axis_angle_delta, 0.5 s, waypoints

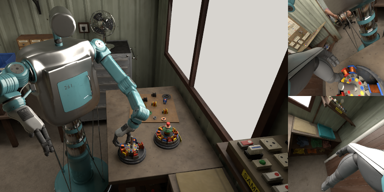R 451 -375 437, 0 0 -100, 100 0 0, 96, tips 15 -12 123, 21 106 124, 4 106 125. L 442 36 113, -1 6 -100, 52 85 4, 32, tips 15 -25 124, 24 -71 125, 7 -73 126. Base. Camera 1038 -567 960, -51 67 -54, 79 62 2

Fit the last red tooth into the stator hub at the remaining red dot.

right position: 0.0 0.0 0.0
left position: -2.3 5.2 5.1; rotation: -0.76 0.47 0.44 4.2; gripper: 3.9; thumb: 0.0 0.5 0.0; index: 0.0 -0.2 0.0; middle: 0.0 -0.1 0.0
base: 0.0 0.0 0.0
